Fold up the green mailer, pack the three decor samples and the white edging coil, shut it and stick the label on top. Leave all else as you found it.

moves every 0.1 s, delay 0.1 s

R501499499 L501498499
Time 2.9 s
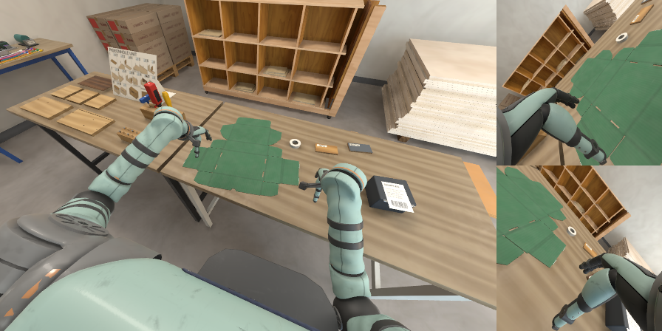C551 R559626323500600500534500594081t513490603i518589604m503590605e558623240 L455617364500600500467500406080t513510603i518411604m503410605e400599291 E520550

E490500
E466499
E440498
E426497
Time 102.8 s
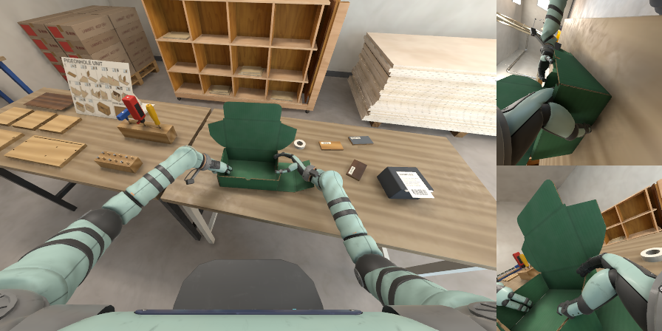C551 R530634356404527504501489599059t514504605i518575605m507576605e579621259 L473649355505592538400505501011t512472605i517449604m504448604e410603280 E500549

R500503500 L500505500502501498500
R500505500498500500500 L499512499504502497500
R500507500497500500500 L498516498504503497500t502487496
L498517498503503498500
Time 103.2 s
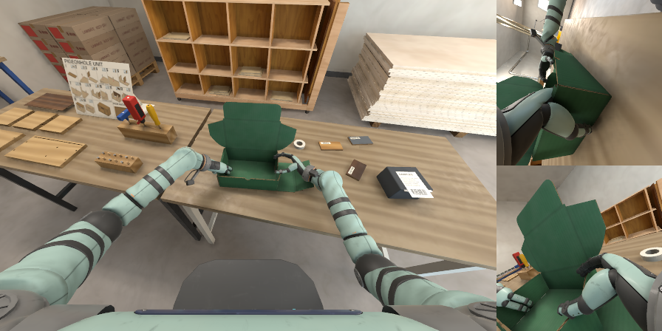C551 R530634356404527504501490599059t514504605i518575605m507577605e579621260 L473649356506591540400506501012t511474605i517449604m504448604e410604280 E500549

hold
hold
hold
L497516501504502497500
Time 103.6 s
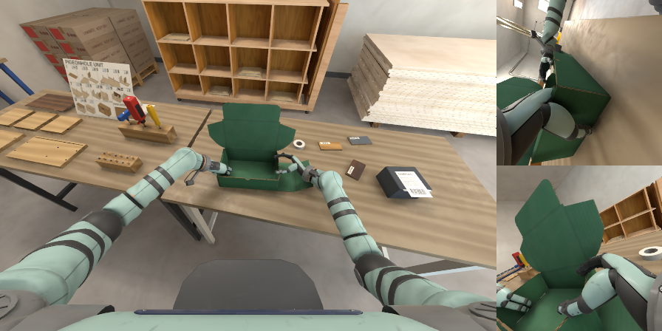C551 R530635357404527504501490600059t515504605i518575605m508577605e578621261 L473650356506592539400506502013t511475605i517450604m504448604e410604281 E500549

hold
hold
R499501503500500500500 L499501503499500500500
hold
hold
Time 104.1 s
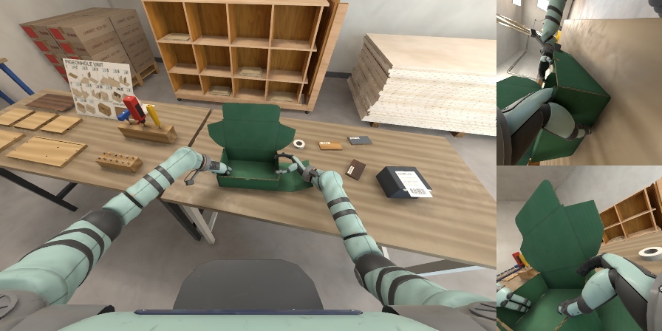C551 R530634356404527504501489599059t515504605i518575605m507577605e579621260 L473649356504593536400504501011t511472605i517449604m504448604e410603282 E500549

R500502500498500500500
L500502500502501498500t501488497
R500504500 L500506500503502497500
R499506500497500500500 L499513499504503496500
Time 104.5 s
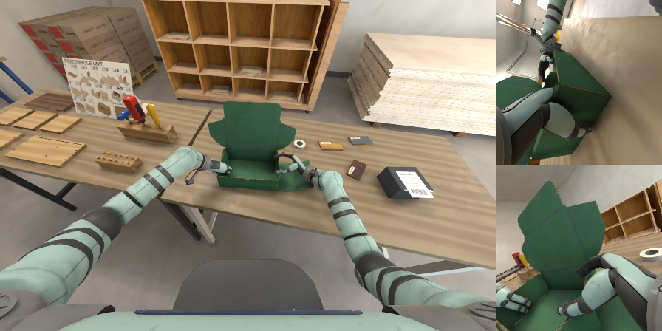C551 R530634356404528505502489599060t514504605i518575605m507577605e579621260 L473649356505592539400505501012t512473605i517449604m504448604e410603280 E500549

R499506500 L498516499504503497500t502487496
L497517499
hold
hold
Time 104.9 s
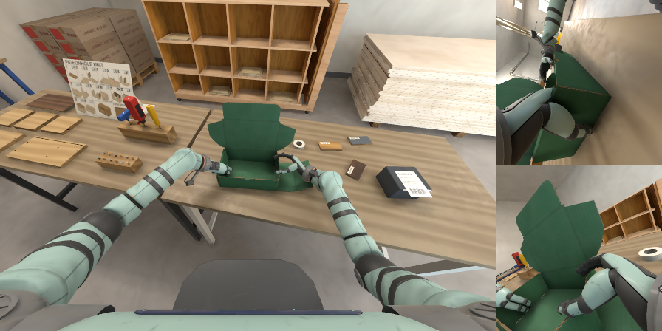C551 R530635357404527504502490599059t514504605i518575605m508577605e578621261 L473650356507592539400506502013t511475605i517450604m504448604e410604281 E500549

hold
L498515501
L498512501t502488496i500499500m500499500
L498507501504503497500t502496498i500496501m500496501
L498503502504504497500t502504499i500493501m500493501
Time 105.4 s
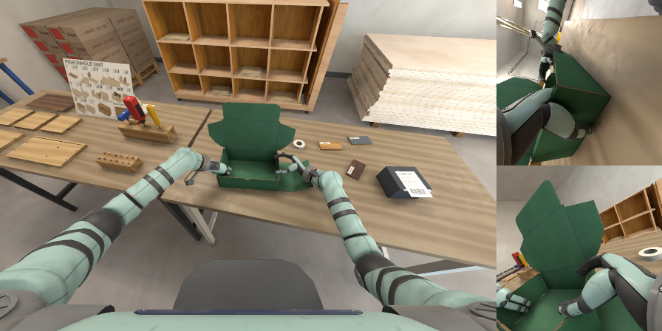C551 R530635357404528504502490599059t515504605i518575605m508577605e579621260 L473649356506592539400506502013t511474605i517449604m504448604e409603281 E500549

L498499502504504497500t501506499i500493501
L497495502503503497500t501505500m500496501
Rt498504499i499496500m495495500 L497492502502503497500t500504500i500498500
R498505499497500500500t498509499i499493500m495493500 Lt500501500i501499500
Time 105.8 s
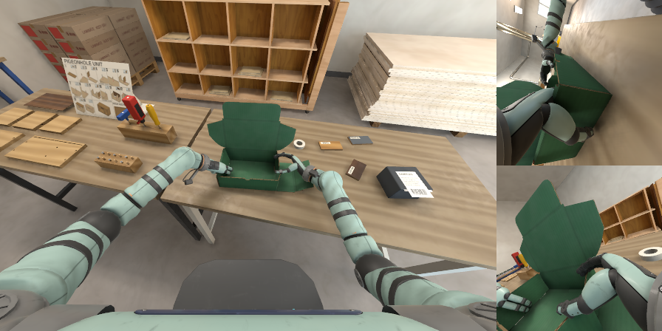C551 R530635356404528505502490599060t515504605i518575605m508577605e579621259 L473648356509591540400507506025t513479604i517441605m504441605e409603280 E500549

R497505498t498510499i499493500 L500497500501501499500
R498505498498501500500t498508500 L501498500
R498504497t498504500i500499500 Li500501500m499500499
R498504497498501501500t497500500i500501500m496500500
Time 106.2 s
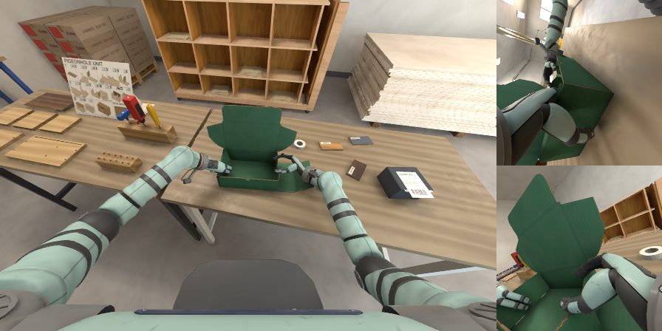C551 R529635356404528506503490599044t516512604i518567605m507571605e579622258 L473647356511590541401509508028t513481604i518440605m504441606e409603280 E500549

R497504497498501500500t497498500i500502500 Lt500498500i500503500m500503499
R498504498498501500500t497496500i500503500 L499502500i499501500m500501500
L499504500t500494499i499504499m500502500
Rt497496500 L500505499t500493499i499504499m500502500
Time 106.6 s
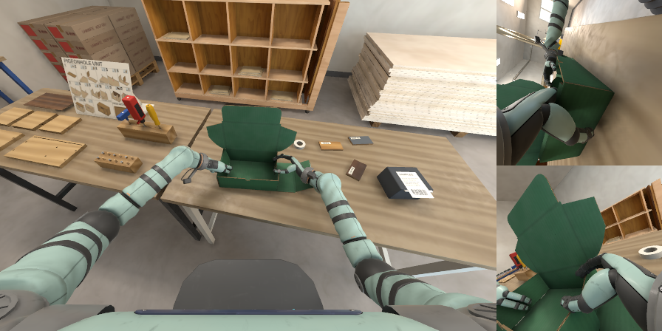C551 R529635355404527507505490599046t515513604i518569605m507573605e578622257 L473647356511590541401509508025t513479604i518441605m503442605e409603279 E500549

Rt497496500 L499506499t501493499i500505499m500503499
Ri500501500 L499506500m500503499
Rt497496500 Lt500496499i500503499
Rm496499500 Li500503500m500502500
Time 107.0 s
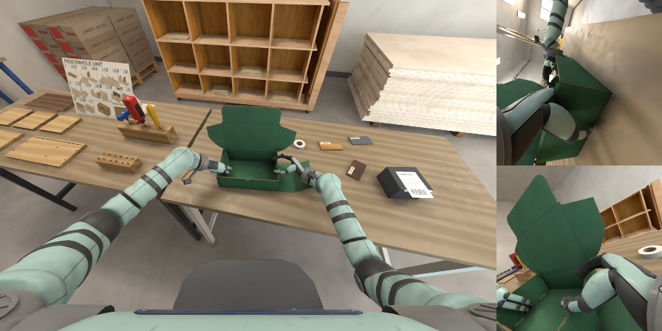C551 R529635355404527507505490599047t515512604i518570605m507573605e578622257 L473648356511591541401509508017t513474604i517444604m503444604e409603280 E500549

Rt497496500m496499501 Li500502500
Li500501500
Lt501498500
Rt497496500 Lt501500500i500499500
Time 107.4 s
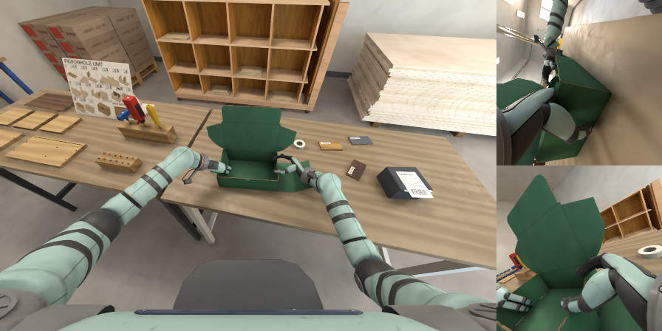C551 R529635355404527507505491599049t515511605i518571605m507574605e578622257 L473648356511591541401509507016t512474604i517446604m503446604e409603280 E500549

Ri500501500 Lt501493499i500503500m500502500
Lt502482494i500510497m500505498
L498505500t504471487i500518493m501509496
Lt504471485m501509496
Lt504470484i499512495m500508498
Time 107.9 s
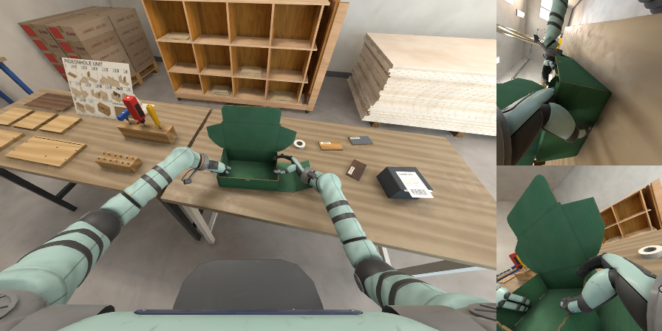C551 R529635355404527507505491599050t516511605i518571605m507574605e578622257 L472648356510591541401508507007t513471603i518453603m503450603e409603280 E500549

Lm500505499
hold
L499505500t505471484
Li500510496
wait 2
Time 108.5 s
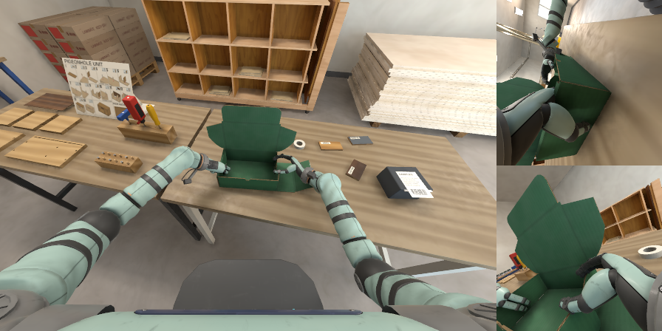C551 R529635355404527507505491599050t516510605i518571605m507574605e578622257 L472648356509591540400507507004t513470603i518454603m504453603e409603280 E500549

L499506500
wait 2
R496504500
R493504500
R492503500 Lm500506497
R492501500
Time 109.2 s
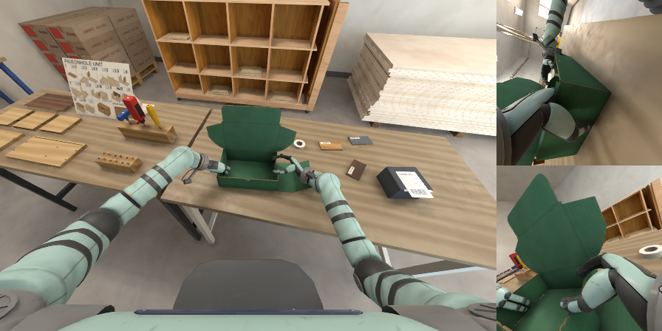C551 R527635355404527507505491599050t516510605i518571605m507575605e577622258 L472648356509591540400507506004t513470603i518454603m504453603e409603280 E500549

R494496500
R496490500
R496485500500499499500 Lt504472486i499512494m500505498
R495484501501497497500t500503500i500497500m499498500 L499505500
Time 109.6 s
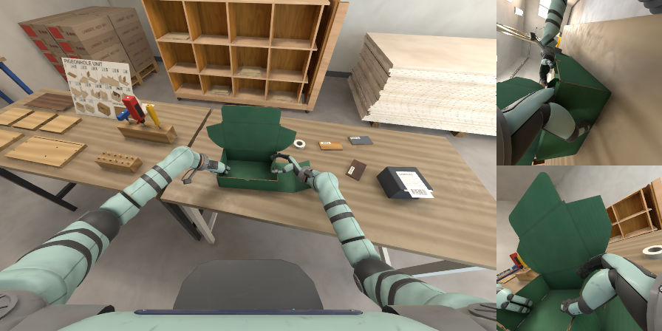C551 R525632355404528507504491600052t513508605i518571605m504573606e579622257 L472648356509591540400507507003t513470603i518454603m503453602e409603280 E500549

R492485502505493493500t500509500i500491500m500493500
R488487503509489489500t500512500i500487500m500488500
R484488504512486486500t500511500i500488500m500488500
R482490504513484484500t500505500i500495500m500489500
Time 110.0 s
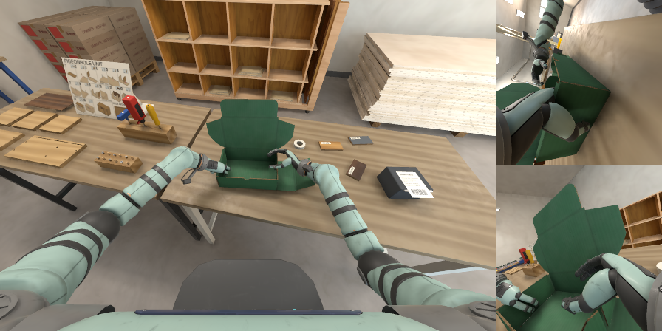C551 R522627356407537500493484598038t513514605i518564605m503567606e581619262 L472648356511591541401508507003t513470603i519454603m503453603e409603280 E500549

R481490504514484484500t500503500i500496500m500494500
R481490504514484484500t500500499i500499500m500499499
R480490504514484483500t500505499i500496499m500499499
R479490504514484483500t500501500i500501500
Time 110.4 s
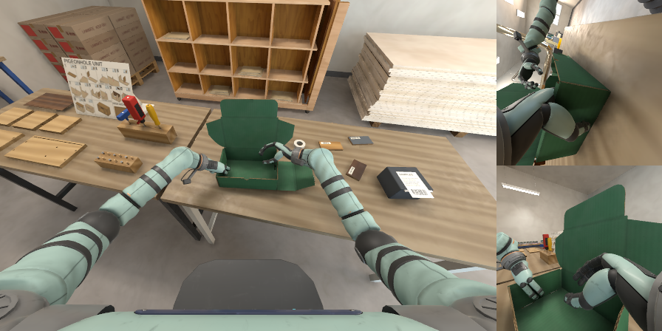C551 R513623357423563488461468586024t513520604i518557605m503557605e580611276 L472648356511591541401509507003t513470603i519454603m503453603e409603279 E500549

R479492504514484483500t500504500i500498500m500497500
R477494503514483483500t500506499i500497500m500496500
R475496503514484483500t500500501i500500501m500500501
R473497503514484483500t500498500i500501500m500501500
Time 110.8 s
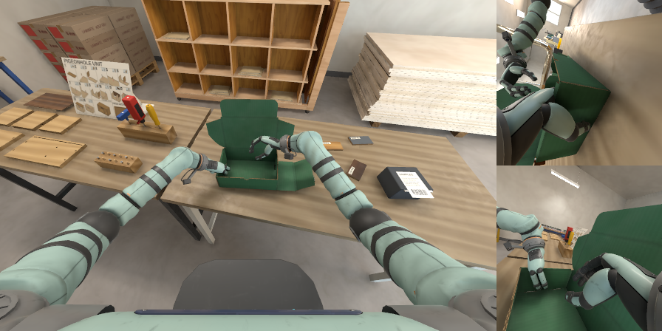C551 R504621359445583488432465565017t513525604i518554605m503554605e575604287 L472648356511591541401509507003t513470603i519454603m503453603e409603279 E500549

R470499503514484483500
R468501502514484483500
R468503502514484483500
R467505502514484484500
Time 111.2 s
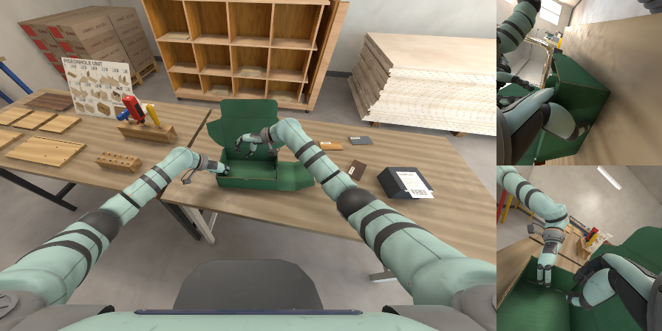C551 R493622360468595495413473542021t513522604i518556605m503556605e567597294 L472648355511591541401509507003t513470603i519454603m503453603e409603279 E500549

R468506502513485485500
R472507501511487487500
R480512501507493492500
R489515501503498497500
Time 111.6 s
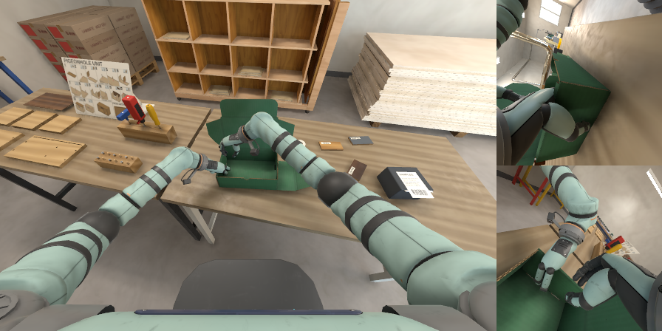C551 R480625361490599509402488516021t513522604i518556605m503556605e554589300 L472648355511591541401509507003t513469603i519454603m503453603e409603279 E500549

R496510500
hold
hold
hold
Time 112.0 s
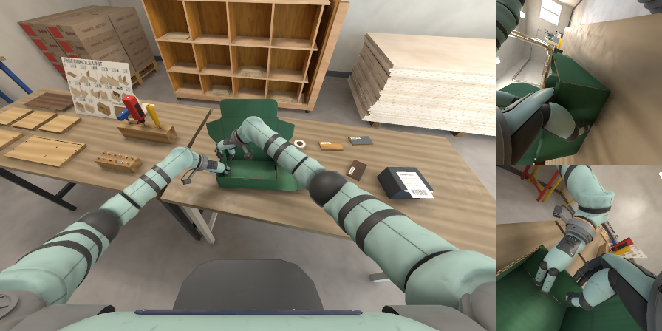C551 R477630361492599512401491514021t513522604i518556605m503556605e550589300 L472648355511591541401509507003t513469603i519454603m503453603e409603279 E500549

hold
hold
R502499499 Li498513493
hold
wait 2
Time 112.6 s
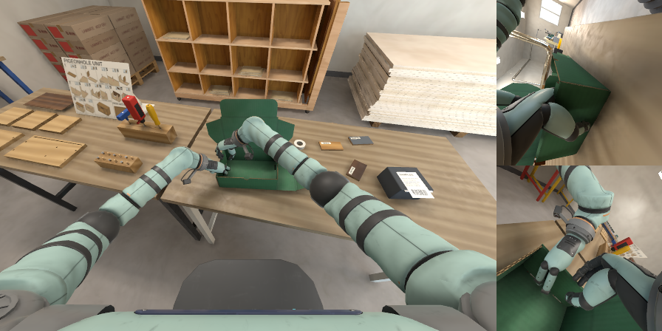C551 R477630361492599512401491514021t513522604i518556605m503556605e550589300 L472648355511591541401509507003t513469603i520454603m503453603e409603279 E500549

R500502500 Lt503476488i497511495m501504498
R500505500 Lt503479491i497509496m501503499
R500506499 Lt503482492i497507497
R501505499 Lt502483493i498507497m500502499
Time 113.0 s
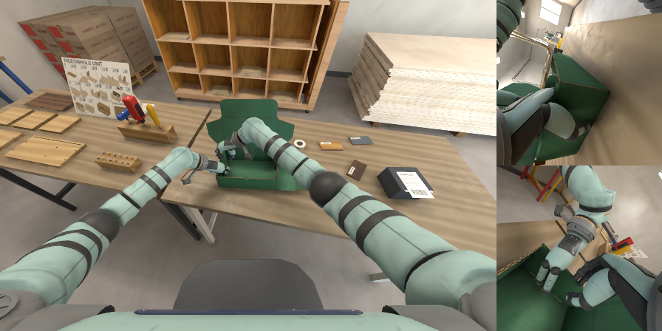C551 R477631361492599512401490514021t513522604i518555605m503556605e550590299 L472648355511591541401509507004t513470603i519454603m504453603e409603279 E500549

R502504500 L501504500t502485494i498506498m500502500
R503505500i500502501 L501503500i499505498
R504505500i500503501m500501501 L501501500t502486495m500502500
R503504500i500503501 L501500500i500505498
